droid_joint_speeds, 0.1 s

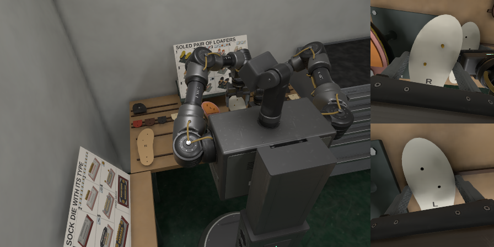R joints 99 23 -125 102 -58 2 -19, 510 -203 20, 0 -1 -100, 10 -99 1, 90. L joints 110 -15 -114 74 -67 27 -8, 514 -76 155, 0 0 -100, -13 -99 0, 90. Torso joints 664. Base. Camera -488 326 1057, 71 -8 -70, -18 -98 -7

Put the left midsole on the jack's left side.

[0.19, 0.05, 0.08, 0.15, -0.12, 0.12, 0.08, 0.27, 0.00, 0.01, 0.01, 0.03, 0.00, -0.03, 0.03, 0.06, 0.001, 0.000, 0.000, 0.00]
